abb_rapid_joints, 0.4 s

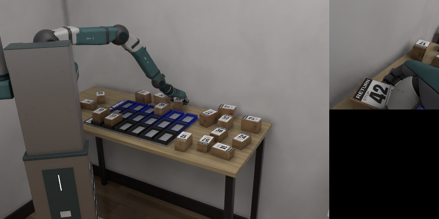R joints 63 86 63 -14 56, 416 -622 56, 59 -7 -80, -25 -96 -10, 50, tips 16 11 124, 21 76 126, 4 77 125. Torso joints 862. Base. Camera -1471 -329 851, 91 -10 -40, -12 -99 -3
MoveAbsJ [63.2,86.0,63.1,-14.3,55.6], vmax, fine, tool0;
g_MoveTo 50.4;
Set_thumb [16.3,10.9,124.3];
Set_index [21.2,75.8,125.6];
Set_middle [4.5,76.9,125.5];
Set_torso [862.4];
Set_base [0.0,0.0,0.0];

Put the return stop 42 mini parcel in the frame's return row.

MoveAbsJ [63.5,75.7,74.5,-15.4,56.2], vmax, fine, tool0;
g_MoveTo 35.4;
Set_thumb [17.0,27.5,122.5];
Set_index [20.8,67.2,124.3];
Set_middle [4.5,69.0,124.3];
